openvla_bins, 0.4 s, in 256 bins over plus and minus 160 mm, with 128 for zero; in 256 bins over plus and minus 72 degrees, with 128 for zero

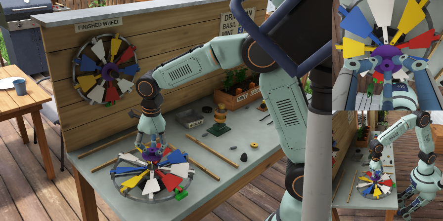R -47 138 1005, 0 87 49, 91 -20 37, 23, tips 0 -20 145, 16 9 146, -17 10 146. Base. Camera 1607, 0 -87 -49

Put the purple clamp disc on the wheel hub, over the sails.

127 130 130 129 128 129 14 128 128 128 128 128 128 128 128 128 128 128 128
